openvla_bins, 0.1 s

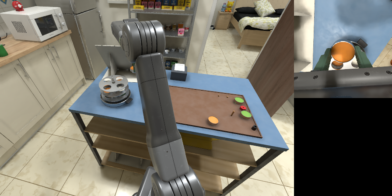R -76 -183 831, 0 75 66, 21 64 -74, 52. Base. Camera 616, 0 -75 -66

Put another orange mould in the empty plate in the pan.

110 127 125 128 128 128 98 128 128 128
